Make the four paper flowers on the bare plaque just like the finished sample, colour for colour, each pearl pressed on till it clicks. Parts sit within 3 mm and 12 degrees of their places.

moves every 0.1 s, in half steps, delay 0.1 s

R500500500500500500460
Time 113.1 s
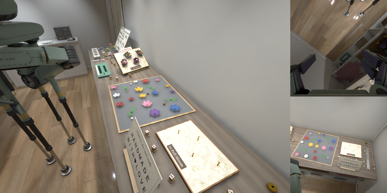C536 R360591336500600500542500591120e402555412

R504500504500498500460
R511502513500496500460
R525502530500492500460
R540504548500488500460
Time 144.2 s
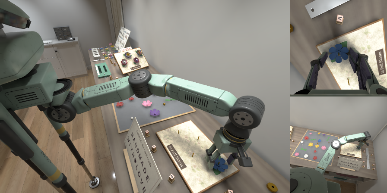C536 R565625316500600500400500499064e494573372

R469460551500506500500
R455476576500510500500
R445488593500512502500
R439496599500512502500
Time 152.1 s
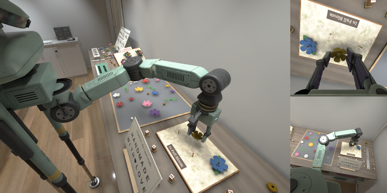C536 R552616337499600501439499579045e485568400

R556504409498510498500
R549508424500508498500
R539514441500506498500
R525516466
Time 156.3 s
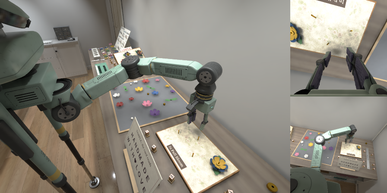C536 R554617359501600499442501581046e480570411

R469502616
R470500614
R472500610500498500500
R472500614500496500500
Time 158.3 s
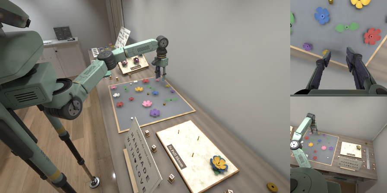C536 R523618475500600499433501575046e440574446

R484528569502498500500
R490532539
R496526518
R500516504
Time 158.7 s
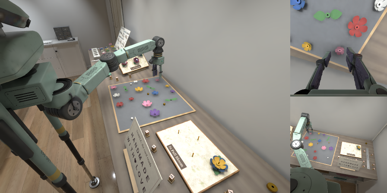C536 R519623490500600499432501574046e443577446

hold
hold
hold
R500510498500502500500
R500520498500506500500
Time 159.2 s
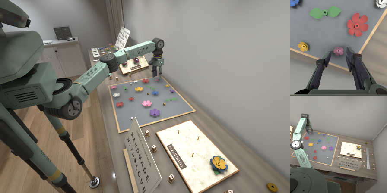C536 R519625491500600500432500574046e442578446

R500530498
R500528500
R500522500
R500514500
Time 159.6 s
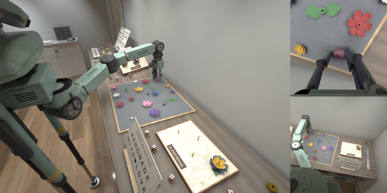C536 R519630491500600500434500575046e441580447

R500508500
hold
hold
R500498500502500500487
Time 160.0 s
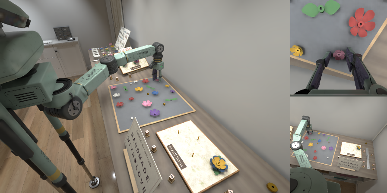C536 R519632491500600500434500575046e441581447

hold
R500500500500500500500
hold
R500500500
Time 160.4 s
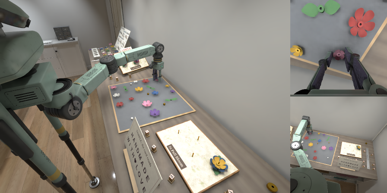C536 R519631491500600500434500575033e440581447

hold
hold
R500490500
R500480500
R500470500
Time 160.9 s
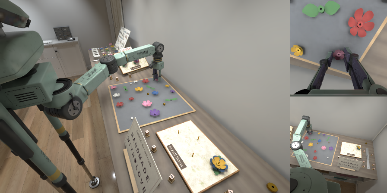C536 R519630491500600500434500575033e441581447

R500468500
R500470500
R500474500
R500486500
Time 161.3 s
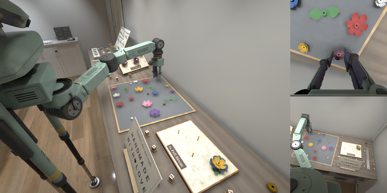C536 R519624491500600500434500575033e442578446

hold
hold
R503498490
R506492476
R512484455500498500500
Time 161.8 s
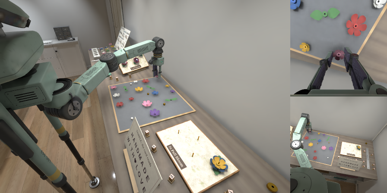C536 R519623490500600500434500575033e442577446

R518478435500494500500
R522476414500492500500
R525476400500492500500
R528482392500492500500
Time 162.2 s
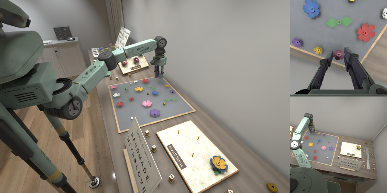C536 R523619478500600500432500573033e439574447

R530488390498492500500
R530496386498492500500
R530498388498492500500
R530500388498492500500
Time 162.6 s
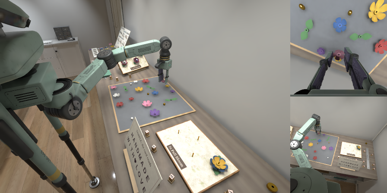C536 R528616455500600501428500569033e440572446

R530500388498492500500
R530500386498492502500
R530500388500492502500
R528500388500492500500
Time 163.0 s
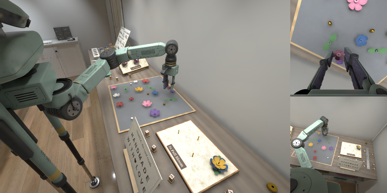C536 R535616433500600500424500565033e446571442

R528500388500492500500
R528498388498492500500
R530500388498492500500
R530500390498492500500
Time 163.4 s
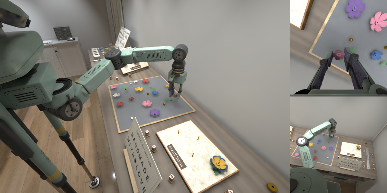C536 R540616409500600500420499560033e456569436

R530500390500492500500
R530500390500492498500
R528500392500492498500
R528500392498492500500
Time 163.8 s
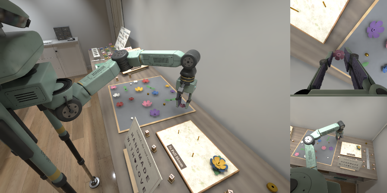C536 R547616387500600500417500555033e467568426

R528500390498492500500
R530500388500492500500
R530500388500492498500
R530500388500492498500
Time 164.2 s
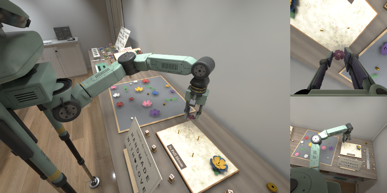C536 R553616364500600500414500550033e478568413

R528500390500492500500
R528500386500492500500
R530500390500492498500
R528502396498492498500
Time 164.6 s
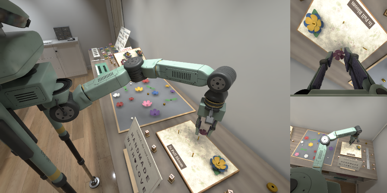C536 R558616341499600500411499545033e487568395

R525502402498492498500
R521508420
R518512435500496498500
R512516461
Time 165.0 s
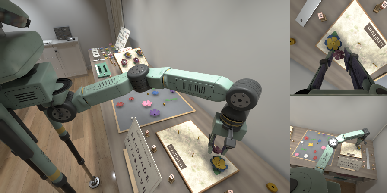C536 R564617321500600500409500541033e493570375

R506516480
R503510494
hold
hold
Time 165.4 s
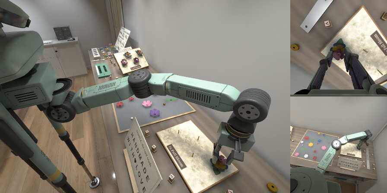C536 R565620316500600500408500540033e494572370

R500506500
R500512500
R500514500
R500510502
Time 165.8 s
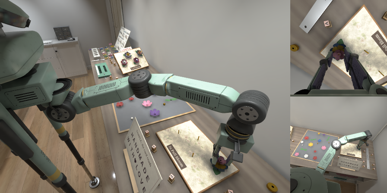C536 R565621316500600500408500540033e494572370

R500510500
R500510500
R500510500
R500506500
